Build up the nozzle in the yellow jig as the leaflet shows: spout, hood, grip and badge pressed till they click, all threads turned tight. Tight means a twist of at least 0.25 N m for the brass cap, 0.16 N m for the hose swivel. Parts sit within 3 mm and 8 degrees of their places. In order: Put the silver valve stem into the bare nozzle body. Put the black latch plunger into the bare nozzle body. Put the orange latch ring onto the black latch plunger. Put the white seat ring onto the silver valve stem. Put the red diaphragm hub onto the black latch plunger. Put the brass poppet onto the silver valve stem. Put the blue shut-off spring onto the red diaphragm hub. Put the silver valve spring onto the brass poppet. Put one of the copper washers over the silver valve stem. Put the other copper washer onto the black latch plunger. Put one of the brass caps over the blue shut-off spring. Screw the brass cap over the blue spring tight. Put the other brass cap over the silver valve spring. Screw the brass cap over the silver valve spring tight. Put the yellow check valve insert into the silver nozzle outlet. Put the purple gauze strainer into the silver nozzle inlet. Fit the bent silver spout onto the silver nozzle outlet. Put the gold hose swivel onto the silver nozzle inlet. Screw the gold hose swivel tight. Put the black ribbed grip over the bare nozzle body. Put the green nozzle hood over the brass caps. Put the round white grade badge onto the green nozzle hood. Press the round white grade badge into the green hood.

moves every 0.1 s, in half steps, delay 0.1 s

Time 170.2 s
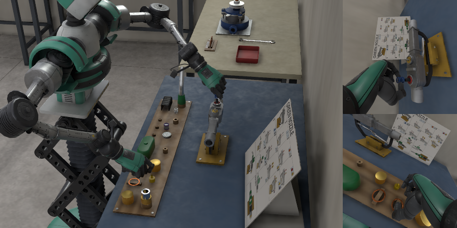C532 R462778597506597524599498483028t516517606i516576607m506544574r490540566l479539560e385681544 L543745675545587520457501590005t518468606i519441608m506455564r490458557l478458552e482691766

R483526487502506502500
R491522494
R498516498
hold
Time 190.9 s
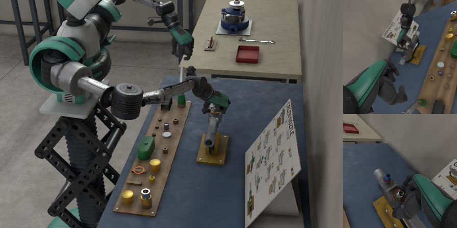C532 R537753658491596526595500531023t516520607i517572608m506544568r490542560l479541554e462689577 L506722716500600500431500572018t517476607i517430608m506456574r490460566l478461560e432672796

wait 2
Rr500500501
Rt500501499i500498499
R500500500t500499500i500501500r500500499
Rr500500499
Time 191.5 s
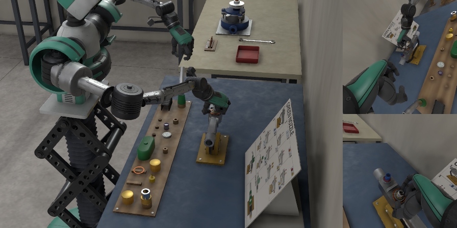C532 R537753658491596526595500531023t517520607i517572608m506544568r490542560l479541554e462689577 L506721716500600500431500572018t517476607i517430608m506456574r490460566l478461560e432672796

Rt500498500i500502500
Rt500497500i500504500m500500502r500500502l500500501
Rt499498500i499503500m500500504r500499504l500498503
Rm500500505r500499505l500499504
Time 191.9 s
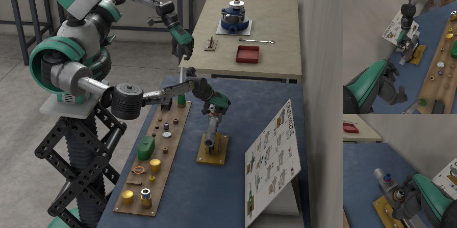C532 R537753658491596526595500531026t517518607i517574608m506544568r490542560l479541554e462689577 L506721716500600500431500572018t517476607i517430608m506456574r490460566l478461560e432672796

Rm500500504r500498503l501498503
R498488500r500500502l500500502
R498470498r500500502
R488456492500504500500t501500500m500500501l500500501
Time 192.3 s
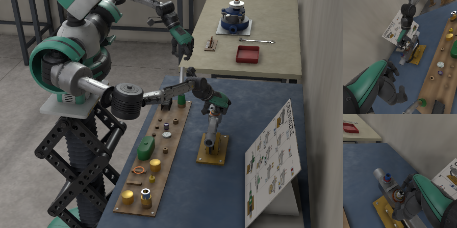C532 R537752659491596526595500531028t516517607i516576608m506544573r490540565l479539559e462688576 L506721716500600500431500572018t517476607i517430608m506456574r490460566l478461560e432672796

R473450479500508500500
R447464462500512500500
R423488447500516500500
R405514436500518500500e431498427
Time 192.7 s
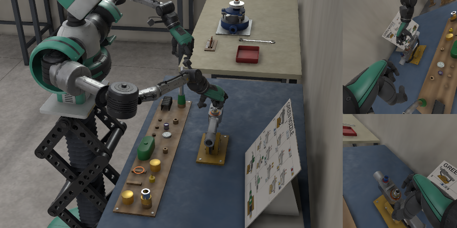C532 R530744653493596526597500525028t516517607i516576608m506544574r490540566l479539559e454685566 L506721717500600500431500572018t517476607i517430608m506456574r490460566l478461560e432672796

R398532432500516500500e422504429
R396544434500514502500
R397552436498514502500
R399556438498514502500
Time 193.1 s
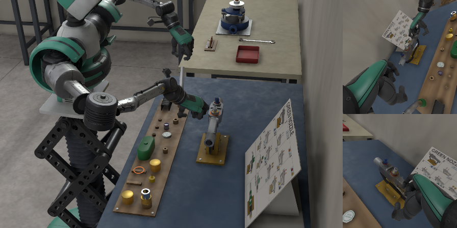C532 R512749641497596527599499515028t516517607i516576608m506544574r490540566l479539559e441686555 L506721716500600500431500572018t517476607i517430608m506456574r490460566l478461560e432672796

R399558438500514502500
R404560441500514500500
R406560444498514500500
R412558449498514500500
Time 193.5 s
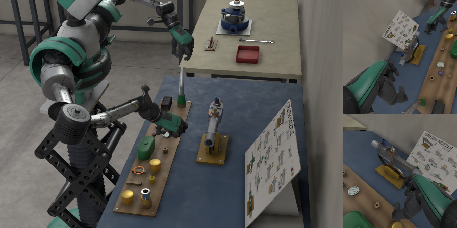C532 R489762627500596527600499503028t516517607i516576608m506544574r490540566l479539559e416691545 L506721716500600500431500572018t517476607i517430608m506456574r490460566l478461560e432672796

R419554454500514500500
R428552458500514500500
R437548464500512502500
R444542469500512500500
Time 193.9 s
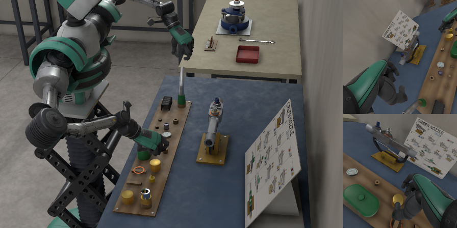C532 R474771619503596527600499494028t516517607i516576608m506544574r490540566l479539559e404691543 L506721716500600500431500572018t517476607i517430608m506456574r490460566l478461560e432672796

R451538473500512500500
R461534480500512500500
R470532486498512500500
R482528492498510500500
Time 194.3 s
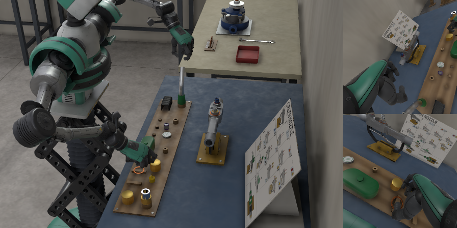C532 R464780613505596527599499484028t516517607i516576608m506544574r490540566l479539559e396690543 L506721716500600500431500572018t517476607i517430608m506456574r490460566l478461560e432672796

R491522496
R498514498500502500500
hold
hold
